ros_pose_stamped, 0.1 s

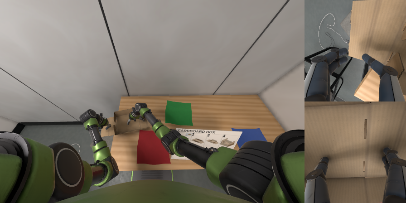R 483 150 16, 0 -1 -100, 27 -96 1, 126, tips 0 -75 145, 12 74 146, -12 74 147. L 397 412 68, -7 28 -96, 24 -93 -29, 35, tips 0 25 145, 12 -27 146, -12 -26 146. Base. Camera 101 0 907, 56 0 -83, -1 -100 0
right_pose: {position: {x: 0.4831, y: 0.1496, z: 0.0159}, orientation: {x: 0.991, y: 0.135, z: 0.001, w: 0.003}}
right_gripper: {position: 0.1261}
right_thumb: {thumb_x: 0.0000, thumb_y: -0.0751, thumb_z: 0.1454}
right_index: {index_x: 0.0115, index_y: 0.0741, index_z: 0.1465}
right_middle: {middle_x: -0.0115, middle_y: 0.0739, middle_z: 0.1466}
left_pose: {position: {x: 0.3968, y: 0.4120, z: 0.0679}, orientation: {x: -0.982, y: -0.124, z: 0.020, w: 0.144}}
left_gripper: {position: 0.0345}
left_thumb: {thumb_x: 0.0000, thumb_y: 0.0254, thumb_z: 0.1448}
left_index: {index_x: 0.0115, index_y: -0.0267, index_z: 0.1461}
left_middle: {middle_x: -0.0115, middle_y: -0.0258, middle_z: 0.1458}
base: {forward: 0.0000, left: 0.0000, turn_left: 0.000}

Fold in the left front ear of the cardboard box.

right_pose: {position: {x: 0.4785, y: 0.1466, z: 0.0022}, orientation: {x: 0.991, y: 0.134, z: -0.004, w: 0.007}}
right_gripper: {position: 0.1168}
right_thumb: {thumb_x: 0.0000, thumb_y: -0.0711, thumb_z: 0.1465}
right_index: {index_x: 0.0115, index_y: 0.0691, index_z: 0.1483}
right_middle: {middle_x: -0.0115, middle_y: 0.0688, middle_z: 0.1486}
left_pose: {position: {x: 0.4021, y: 0.4227, z: 0.0709}, orientation: {x: -0.985, y: -0.143, z: 0.007, w: 0.097}}
left_gripper: {position: 0.0278}
left_thumb: {thumb_x: 0.0000, thumb_y: 0.0194, thumb_z: 0.1438}
left_index: {index_x: 0.0115, index_y: -0.0217, index_z: 0.1461}
left_middle: {middle_x: -0.0115, middle_y: -0.0218, middle_z: 0.1458}
base: {forward: -0.0001, left: 0.0000, turn_left: 0.000}
